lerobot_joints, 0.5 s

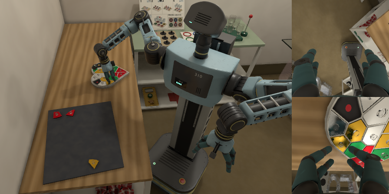R joints 74 139 -103 116 -84 75 -71, 87 -541 58, -16 16 -97, -71 -70 0, 38, tips 19 -27 131, 19 27 131, -19 25 131, -19 -25 131. L joints -23 130 37 114 -53 82 -48, 405 245 285, 0 0 -100, 0 -100 0, 112, tips 19 66 131, 19 -66 131, -19 -66 131, -19 66 131. Torso joints 676. Base. Camera 912 262 995, -60 -38 -70, -57 82 4
{"right_j1.pos": 73.7, "right_j2.pos": 139.2, "right_j3.pos": -103.4, "right_j4.pos": 116.1, "right_j5.pos": -84.4, "right_j6.pos": 75.1, "right_j7.pos": -71.1, "right_grip.pos": 34, "right_thumb_x.pos": 18.8, "right_thumb_y.pos": -27.3, "right_thumb_z.pos": 131.1, "right_index_x.pos": 18.6, "right_index_y.pos": 26.9, "right_index_z.pos": 131.1, "right_middle_x.pos": -18.6, "right_middle_y.pos": 25.3, "right_middle_z.pos": 130.8, "right_ring_x.pos": -18.6, "right_ring_y.pos": -24.9, "right_ring_z.pos": 130.8, "left_j1.pos": -22.8, "left_j2.pos": 130.4, "left_j3.pos": 37.1, "left_j4.pos": 114.0, "left_j5.pos": -53.2, "left_j6.pos": 82.1, "left_j7.pos": -47.7, "left_grip.pos": 100, "left_thumb_x.pos": 18.6, "left_thumb_y.pos": 66.1, "left_thumb_z.pos": 131.0, "left_index_x.pos": 18.6, "left_index_y.pos": -66.1, "left_index_z.pos": 131.0, "left_middle_x.pos": -18.6, "left_middle_y.pos": -66.1, "left_middle_z.pos": 131.0, "left_ring_x.pos": -18.6, "left_ring_y.pos": 66.1, "left_ring_z.pos": 131.0, "t1.pos": 676.0, "forward.pos": 0.0, "left.pos": 0.0, "turn_left.pos": 0.0}

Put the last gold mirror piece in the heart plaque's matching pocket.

{"right_j1.pos": 74.2, "right_j2.pos": 130.8, "right_j3.pos": -96.4, "right_j4.pos": 125.1, "right_j5.pos": -83.0, "right_j6.pos": 76.3, "right_j7.pos": -40.8, "right_grip.pos": 36, "right_thumb_x.pos": 18.8, "right_thumb_y.pos": -27.7, "right_thumb_z.pos": 131.1, "right_index_x.pos": 18.6, "right_index_y.pos": 28.1, "right_index_z.pos": 131.2, "right_middle_x.pos": -18.6, "right_middle_y.pos": 28.2, "right_middle_z.pos": 130.8, "right_ring_x.pos": -18.6, "right_ring_y.pos": -28.3, "right_ring_z.pos": 131.3, "left_j1.pos": -22.8, "left_j2.pos": 130.4, "left_j3.pos": 37.2, "left_j4.pos": 113.8, "left_j5.pos": -53.1, "left_j6.pos": 82.2, "left_j7.pos": -47.8, "left_grip.pos": 100, "left_thumb_x.pos": 18.6, "left_thumb_y.pos": 66.1, "left_thumb_z.pos": 131.0, "left_index_x.pos": 18.6, "left_index_y.pos": -66.1, "left_index_z.pos": 131.0, "left_middle_x.pos": -18.6, "left_middle_y.pos": -66.1, "left_middle_z.pos": 131.0, "left_ring_x.pos": -18.6, "left_ring_y.pos": 66.1, "left_ring_z.pos": 131.0, "t1.pos": 674.9, "forward.pos": 0.0, "left.pos": 0.0, "turn_left.pos": 0.0}
